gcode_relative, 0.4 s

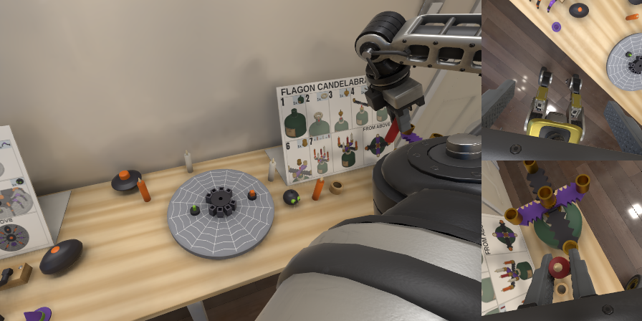R 125 -624 1048, -39 -41 -82, -73 69 1, 19. L 399 64 1299, 0 0 -100, 0 -100 0, 110. Base. Head -48 41. Camera 96 -62 1318, 50 -56 -66, -74 -67 0

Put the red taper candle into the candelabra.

T1 G91 G1 X-54.0 Y-69.6 Z18.4 A-0.1 B0.0 C-13.0 S13.1
